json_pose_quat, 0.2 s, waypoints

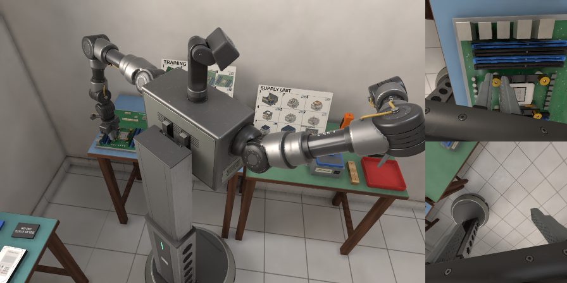R 400 -489 1321, 0 0 -100, 0 -100 0, 110. L 24 612 897, 0 0 -100, 94 34 0, 13. Base. Camera -523 -547 2129, 53 44 -73, 67 -74 4
{"right": {"position": [0.400, -0.489, 1.321], "rotation": [0.002, -1.000, -0.001, 0.001], "gripper": 0.110}, "left": {"position": [0.024, 0.612, 0.897], "rotation": [0.001, -0.574, -0.819, 0.000], "gripper": 0.013}, "base": [0.000, 0.000, 0.000]}

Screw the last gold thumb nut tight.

{"right": {"position": [0.400, -0.490, 1.321]}, "left": {"position": [0.023, 0.611, 0.897], "rotation": [0.000, -0.753, -0.658, 0.000], "gripper": 0.000}}
